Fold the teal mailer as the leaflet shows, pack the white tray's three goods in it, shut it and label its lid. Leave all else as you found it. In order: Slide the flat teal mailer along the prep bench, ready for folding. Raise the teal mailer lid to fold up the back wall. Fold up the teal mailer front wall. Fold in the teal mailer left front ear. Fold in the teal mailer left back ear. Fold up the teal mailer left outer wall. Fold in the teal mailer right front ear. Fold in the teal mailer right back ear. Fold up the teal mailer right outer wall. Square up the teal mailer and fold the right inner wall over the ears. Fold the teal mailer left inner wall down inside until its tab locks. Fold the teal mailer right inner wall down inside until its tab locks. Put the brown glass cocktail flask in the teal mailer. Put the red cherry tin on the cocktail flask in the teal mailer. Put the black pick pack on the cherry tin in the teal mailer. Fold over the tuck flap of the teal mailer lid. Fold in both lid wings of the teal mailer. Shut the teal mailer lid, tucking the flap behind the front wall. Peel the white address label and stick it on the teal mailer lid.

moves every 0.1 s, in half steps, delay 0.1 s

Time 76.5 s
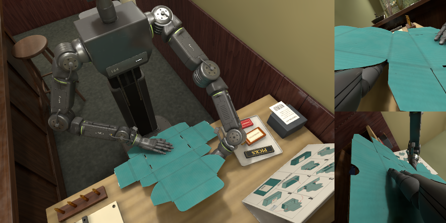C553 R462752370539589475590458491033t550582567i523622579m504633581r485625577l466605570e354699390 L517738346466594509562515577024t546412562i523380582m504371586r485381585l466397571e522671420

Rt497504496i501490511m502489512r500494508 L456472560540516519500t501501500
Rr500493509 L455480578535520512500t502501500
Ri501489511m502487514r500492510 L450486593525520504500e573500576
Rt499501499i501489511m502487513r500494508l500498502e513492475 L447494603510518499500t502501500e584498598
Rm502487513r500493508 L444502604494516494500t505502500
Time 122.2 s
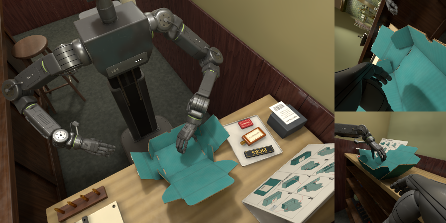C553 R403726369548581534581473448081t513490603i518589604m503590605r489590602l476588586e315665411 L497723363511592462580515559077t513512602i518423605m503423605r489422602l477422591e533688462

L487466532502464535500t500491501i500506500m500510500r500511500l500505500
L488466530501466537500t500491500i500505500m500505500r500505500l500503500
L487468529501466537500t500488500m500503500r500503500l500503500e473528547
L486468531501466537500t500488500e456540547
L487468532502464535500t500488500e442548548
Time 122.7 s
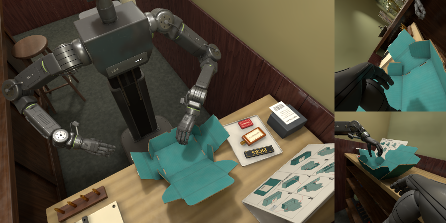C553 R403726369548581534581473448081t513490603i518589604m503590605r489590602l476588586e315665411 L494716369497593464558531575049t513497605i517435605m503435605r489434602l477432592e532690471

L487468532502464535500t500490499i500506499m500504499r500501500e431552547
L487468532502464535500t500499500i501500500m500501500e420554543
L487468532502464535500t500499500i500499500e399560539
L487468532502464535500m500498500e374566532
L487470532502464535500m500499500e350564521
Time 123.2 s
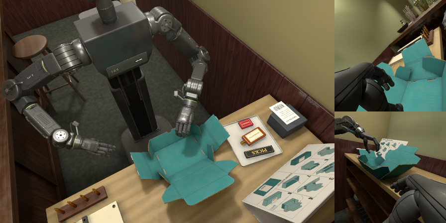C553 R403726369548581534581473448081t513490603i518589604m503590605r489590602l476588586e315665411 L491710374484591463530541586036t513486604i518438605m503438605r489436602l477434592e519700480

L489470533502464535500e334558513
L489470533502464535500e326546502
L490474531503468531500e344530495
L493484521502478522500e391516491
hold
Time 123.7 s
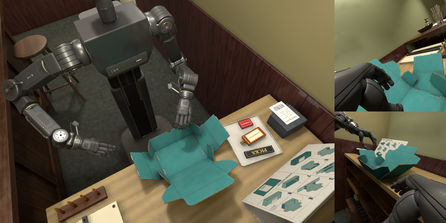C553 R403726369548581534581473448081t513490603i518589604m503590605r489590602l476588586e315665411 L488703380472586458499543590036t513485604i517437605m503437605r489436602l477434592e489710483

hold
hold
hold
L501498503
hold
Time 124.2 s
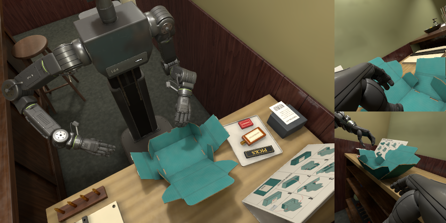C553 R403726369548581534581473448081t513490603i518589604m503590605r489590602l476588586e315665411 L488702381470585457492543590036t513485604i517437605m503437605r489436602l477434592e481711482

L497494501496504500500
L488484496488510498500
L478468490475516496500
L466450484461524492500
L456430481446528491500
L451412481432528491500
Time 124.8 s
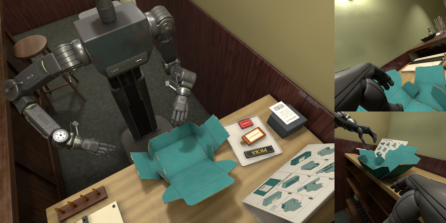C553 R403726369548581534581473448081t513490603i518589604m503590605r489590602l476588586e315665411 L484697379468580449501555584036t513485604i517437605m503437605r489436602l477434592e482711483

L454394484420524493500
L462378491411514497500
L480368496405500503500e513496509
L506366501407482509500e518496510
L539372503416460516500e522496510
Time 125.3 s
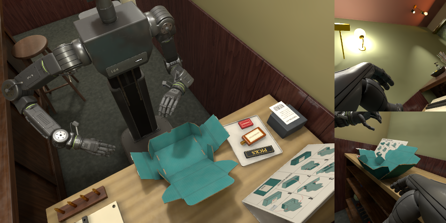C553 R402726369548581534581473448081t513490603i518589604m503590605r489590602l476588586e315665411 L476674375463544418512590542036t513485604i517436605m503437605r489436602l477434592e485711484

L570392501433440523500e524496506
L595426497459424526500e523496503
L608476490492416527500e520496502
L603532485530418525500e516498500
L582590483565430519500e513498500
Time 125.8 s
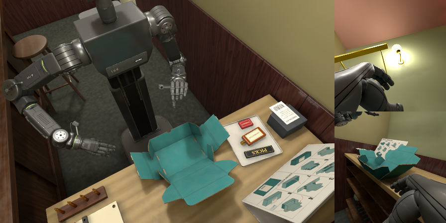C553 R403726369548581534581473448081t513490603i518589604m503590605r489590602l476588586e315665411 L491656374499508400490599509036t513485604i517436605m503437605r489436602l477434592e490710485

L544644485597452509500e515498501
L501680498620478501500e517496502
L466690516625508495500e517496502
L447672531614532500500e513498500
L449634536589544512500e505500498
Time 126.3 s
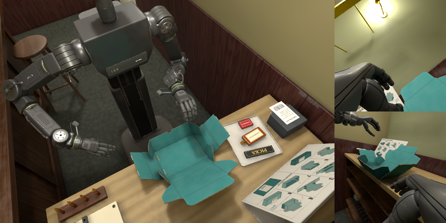C553 R403726369548581534581473448081t513490603i518589604m503590605r489590602l476588586e315665411 L498686373521566428478575563036t513485604i517436605m503437605r489436602l477434592e493709485

L460590533561544526500e497502496
L473552524537538536500e493502496
L483528518522532539500e490502497
L490512515511526538500e489502499
L492502514504522534500e489502499
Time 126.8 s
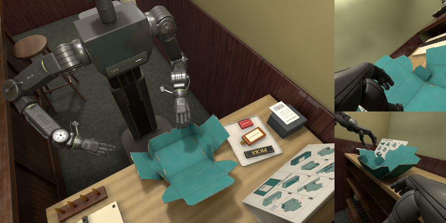C553 R403726369548581534581473448081t513490603i518589604m503590605r489590602l476588586e315665411 L490703379491589454489545589036t513485604i517436605m503437605r489436602l477434592e493709485

L493496512500518530500e491502500
L496494512498514524500e493502501
L497494510498510517500e496502500
Le496500500
L500498504500502504500
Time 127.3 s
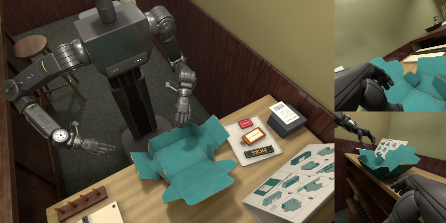C553 R403726369548581534581473448081t513490603i518589604m503590605r489590602l476588586e315665411 L488702381471585457492543590036t513485604i517436605m503437605r489436602l477434592e491710485

hold
hold
hold
R519496481508506502500 L482532524490492506500
R537492461518512505500 L464564546478484511500
R552488442524518506500 L449590565472478514500
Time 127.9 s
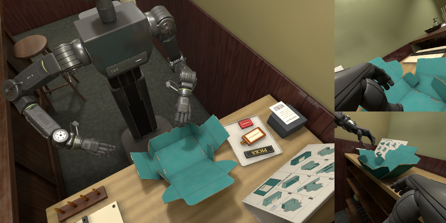C553 R403726369548581534581474447081t513490603i518589604m503590605r489590602l476588586e315665410 L488703381470585456491543590036t513485604i517436605m503437605r489436602l477434592e490710487

R558486436527520508500 L449598565470478513500
R558486434527522508500 L467592544478482511500
R558486431527522508500 L491582513
R560486430527522508500 L508570486494494503500
R560486430527522508500 L515562472
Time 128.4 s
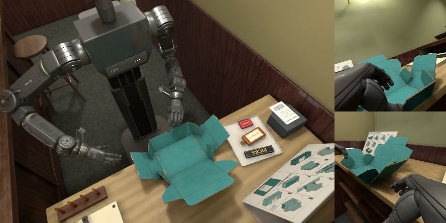C553 R414723357549576542574488434081t513490603i518589604m503590605r489590602l476588586e319663392 L479720390470574440476556580036t513485604i517436605m503437605r489436602l477434592e478703508

R559486432527522508500 L517558468
R559484432527522505500 L517554468
R559484432527522505500 L514540478
R561484433528522506500
R560486435527522508500
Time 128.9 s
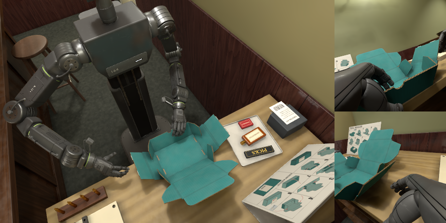C553 R425721344553569549564505424081t513490603i518589604m503590605r489590602l476588586e329669381 L482731384470573438475556579036t513485604i517436605m503437605r489436602l477434592e486705503

R557486440526522507500
R542490457518516505500
R525492475
R509496491504504502500
hold
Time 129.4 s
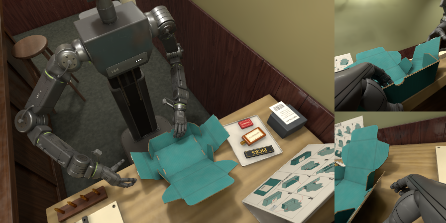C553 R435719333556563553554520419081t513490603i518589604m503590605r489590602l476588586e339675374 L483732383470573438475556579036t513485604i517436605m503437605r489436602l477434592e487705502

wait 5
R498498504
hold
hold
hold
Lt500497500i500502500m500502500r500503500l500502500
